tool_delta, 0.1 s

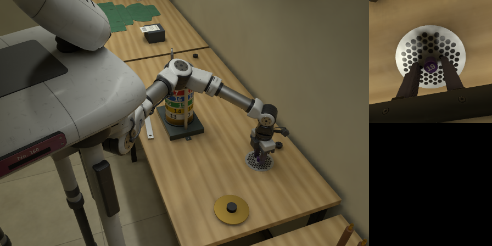R 307 1017 980, 0 100 0, 33 0 -94, 36. Base. Camera 1034, 0 65 76, 100 0 0

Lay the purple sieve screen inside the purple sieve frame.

R500500499500500500464
